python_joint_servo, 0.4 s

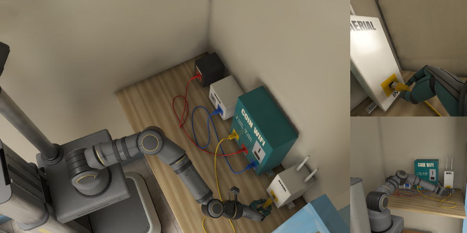R joints -1 74 -60 83 151 47 -33, 625 -337 872, 84 28 -47, 32 -95 0, 3, tips 13 29 104, 13 53 105, 6 37 57. Torso joints 494. Base. Camera 251 -518 2254, 13 41 -90, 93 -37 -4
arm.servo_j([-0.009, 1.285, -1.055, 1.450, 2.643, 0.813, -0.573])
arm.gripper.move(0.003)
arm.move_thumb(0.013, 0.029, 0.104)
arm.move_index(0.013, 0.053, 0.105)
arm.move_middle(0.006, 0.037, 0.057)
torso.move(0.494)
base.move(0.000, 0.000, 0.000)

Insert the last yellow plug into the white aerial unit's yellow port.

arm.servo_j([-0.054, 1.243, -1.076, 1.477, 2.529, 0.719, -0.511])
arm.gripper.move(0.000)
arm.move_thumb(0.014, 0.042, 0.100)
arm.move_index(0.015, 0.041, 0.101)
arm.move_middle(0.006, 0.037, 0.055)
